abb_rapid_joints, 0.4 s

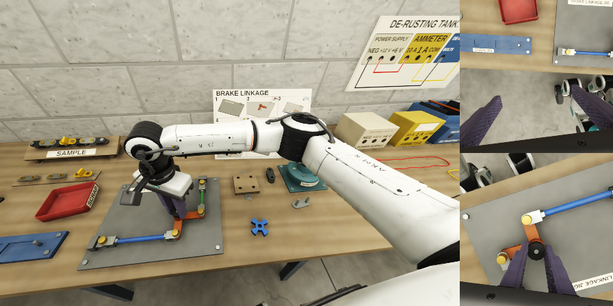R joints 85 3 -87 85 -96 92 -61, 421 56 830, 0 0 -100, 60 80 0, 29. L joints 139 74 -105 110 114 -115 39, 340 380 1057, 0 0 -100, 0 -100 0, 128. Torso joints 282. Base. Camera 151 -25 1260, 73 -22 -65, -29 -96 0
T_ROB_R: MoveAbsJ [84.6,3.2,-86.9,85.4,-95.6,92.3,-60.9], vmax, fine, tool0;
T_ROB_R: g_MoveTo 28.7;
T_ROB_L: MoveAbsJ [138.8,74.4,-105.0,109.8,114.1,-115.4,39.1], vmax, fine, tool0;
T_ROB_L: g_MoveTo 128.0;
Set_torso [281.6];
Set_base [0.0,0.0,0.0];

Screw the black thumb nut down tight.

T_ROB_R: MoveAbsJ [82.9,2.8,-84.9,85.1,-97.6,94.2,-9.1], vmax, fine, tool0;
T_ROB_R: g_MoveTo 0.2;
T_ROB_L: MoveAbsJ [138.7,74.5,-105.0,109.8,114.1,-115.4,39.1], vmax, fine, tool0;
